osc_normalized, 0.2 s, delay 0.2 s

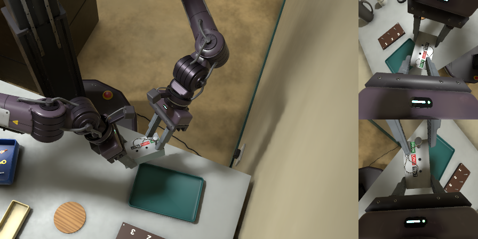R 435 1 914, 34 34 -88, 93 -22 28, 60. L 451 75 951, 21 -58 -79, -96 3 -27, 40. Base. Camera 757 -169 1898, -30 31 -90, 56 82 10

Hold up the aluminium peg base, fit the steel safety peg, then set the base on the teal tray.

[0.000, 0.000, 0.000, 0.000, 0.000, 0.000, 0.09, -0.008, 0.021, 0.032, 0.000, 0.000, 0.000, 0.28, 0.000, 0.000, 0.000]
